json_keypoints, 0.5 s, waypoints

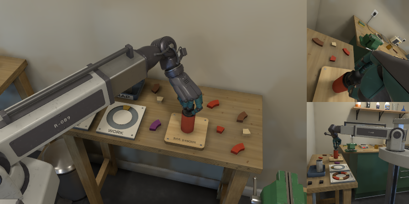R 377 -533 150, 0 0 -100, -69 -72 0, 44, tips 15 17 122, 24 77 123, 6 76 122, -9 30 74, -17 31 64. Base. Camera -318 -426 883, 70 2 -71, 0 -100 -2
{"arm": {"points": [377.0, -532.9, 269.6, 399.6, -509.5, 149.7, 355.1, -555.8, 149.5], "thumb": [15.3, 17.1, 121.7], "index": [24.0, 76.7, 122.8], "middle": [6.0, 75.8, 122.4], "ring": [-8.6, 30.2, 74.3], "little": [-17.2, 30.7, 64.1]}, "base": [0.0, 0.0, 0.000]}

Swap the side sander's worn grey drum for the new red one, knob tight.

{"arm": {"points": [376.6, -534.6, 269.5, 367.1, -503.7, 149.7, 386.9, -563.8, 149.4], "thumb": [15.4, 18.1, 122.3], "index": [23.8, 77.0, 123.3], "middle": [5.9, 76.1, 122.3], "ring": [-8.6, 31.2, 77.2], "little": [-17.5, 32.1, 69.2]}, "base": [0.0, -0.1, 0.000]}
